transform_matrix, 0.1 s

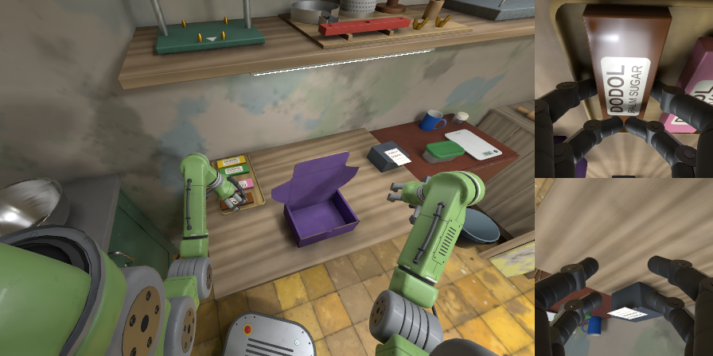R 581 -364 126, 52 -11 -85, 22 98 0, 43, tips 18 -30 147, 18 29 147, -18 29 147, -18 -30 147. L 526 213 27, 22 -40 -89, 87 49 0, 40, tips 18 28 146, 18 -28 146, -18 -8 141, -18 9 141. Base. Camera 108 15 696, 63 13 -77, 20 -98 0
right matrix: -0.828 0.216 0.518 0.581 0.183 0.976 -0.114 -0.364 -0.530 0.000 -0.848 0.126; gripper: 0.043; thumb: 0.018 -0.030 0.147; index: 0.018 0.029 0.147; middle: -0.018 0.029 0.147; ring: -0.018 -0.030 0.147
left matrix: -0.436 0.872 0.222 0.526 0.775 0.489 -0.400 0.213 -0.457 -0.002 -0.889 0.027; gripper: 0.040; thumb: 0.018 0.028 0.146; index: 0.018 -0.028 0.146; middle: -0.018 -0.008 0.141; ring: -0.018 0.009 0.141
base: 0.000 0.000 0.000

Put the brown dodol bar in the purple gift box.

right matrix: -0.828 0.216 0.517 0.581 0.183 0.976 -0.114 -0.364 -0.530 0.000 -0.848 0.126; gripper: 0.044; index: 0.018 0.030 0.147; middle: -0.018 0.030 0.147; ring: -0.018 -0.029 0.147
left matrix: -0.436 0.872 0.222 0.525 0.775 0.489 -0.400 0.215 -0.458 -0.002 -0.889 0.037; gripper: 0.026; thumb: 0.018 0.014 0.143; index: 0.018 -0.009 0.141; middle: -0.018 -0.007 0.141; ring: -0.018 0.008 0.141
base: 0.000 0.000 0.001
